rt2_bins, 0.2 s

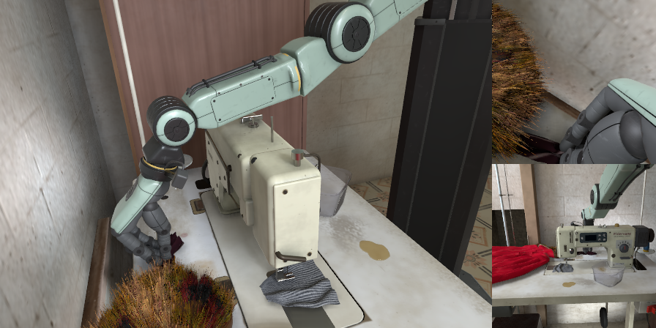R 664 -466 21, -16 19 -97, 62 -74 -25, 0, tips 19 45 149, 28 61 150, 6 60 150, -16 58 146. Camera 1022 -60 449, -78 -44 -44, -47 88 -5

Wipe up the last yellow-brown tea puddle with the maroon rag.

0 120 136 128 137 137 128 255 128 128 128 128 128 128 128 128 128 128 128 128
